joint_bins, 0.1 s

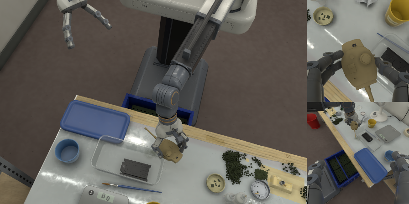R joints 35 108 5 49 -101 8, 490 -259 357, 45 60 -67, 84 -53 8, 126, tips 0 -75 146, 12 74 147, -12 74 147. L joints -13 84 173 -21 -68 147, 712 102 113, 35 27 -90, 62 -78 1, 59, tips 0 40 145, 12 -35 147, -12 -36 147. Torso joints 632. Camera 1039 66 1039, -47 -7 -88, -27 96 6

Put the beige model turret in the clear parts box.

128 128 128 128 128 128 255 128 128 128 128 128 128 128 128 128 123 129 142 126 125 134 88 128 128 128 128 128 128 128 128 128 128
